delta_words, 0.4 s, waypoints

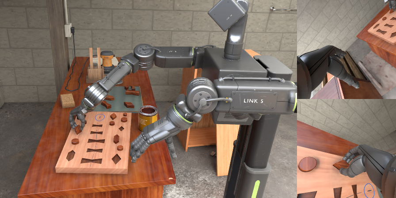R -278 672 1069, 0 100 0, -89 0 46, 22, tips 13 21 104, 20 56 105, 6 56 105, -8 35 47, -18 35 43. L 33 448 594, 0 100 0, 100 0 1, 81, tips 13 10 103, 18 -89 104, 3 -90 105, -11 -90 102, -24 -88 86. Base. Camera 720, 2 44 90, 100 -4 0

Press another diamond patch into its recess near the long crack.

R down 4 tipaway 0 close 15t501511498i499494498m500494498r500499500l501499501 L right 0 B500500500
